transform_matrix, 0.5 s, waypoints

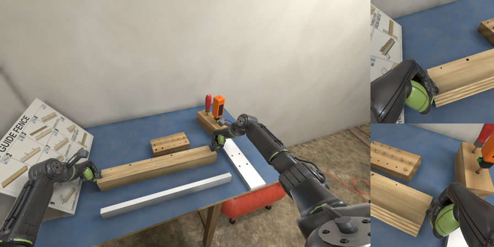R 550 -420 826, -13 44 -89, 97 -12 -20, 0, tips 21 43 80, 18 42 122, 6 43 75, -10 40 67, -22 39 60. L 621 80 824, -24 -41 -88, -97 12 21, 0, tips 21 -45 80, 19 -38 120, 6 -44 75, -10 -40 66, -22 -38 59. Base. Camera 100 -40 1448, 69 -35 -63, -45 -89 0
right matrix: 0.199 0.971 -0.129 0.550 0.888 -0.123 0.444 -0.420 0.415 -0.203 -0.887 0.826; gripper: 0.000; thumb: 0.021 0.043 0.080; index: 0.018 0.042 0.122; middle: 0.006 0.043 0.075; ring: -0.010 0.040 0.067; little: -0.022 0.039 0.060
left matrix: -0.026 -0.970 -0.241 0.621 -0.906 0.125 -0.405 0.080 0.423 0.207 -0.882 0.824; gripper: 0.000; thumb: 0.021 -0.045 0.080; index: 0.019 -0.038 0.120; middle: 0.006 -0.044 0.075; ring: -0.010 -0.040 0.066; little: -0.022 -0.038 0.059
base: 0.000 0.000 0.000

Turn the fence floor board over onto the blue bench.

right matrix: 0.186 0.973 -0.134 0.547 0.893 -0.111 0.436 -0.434 0.410 -0.201 -0.890 0.826; thumb: 0.021 0.044 0.080; index: 0.017 0.050 0.125
left matrix: -0.011 -0.971 -0.240 0.616 -0.906 0.111 -0.408 0.089 0.423 0.213 -0.881 0.818; thumb: 0.022 -0.044 0.080; index: 0.016 -0.054 0.126; middle: 0.006 -0.043 0.075; ring: -0.010 -0.040 0.067; little: -0.022 -0.038 0.060
